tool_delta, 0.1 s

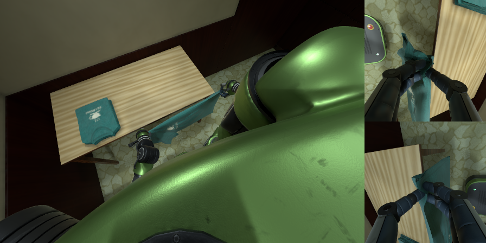R 281 724 507, -20 91 36, 42 41 -81, 0, tips 0 -8 144, 12 4 146, -12 5 146. L -223 725 196, -20 91 36, -42 -41 81, 0, tips 0 4 146, 12 -7 148, -12 -9 147. Base. Camera 965, 0 93 36, 100 0 0

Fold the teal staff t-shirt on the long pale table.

R500513528t500526484i500480488m500479488 L500487528500500500500t500469480i500526486m500524487
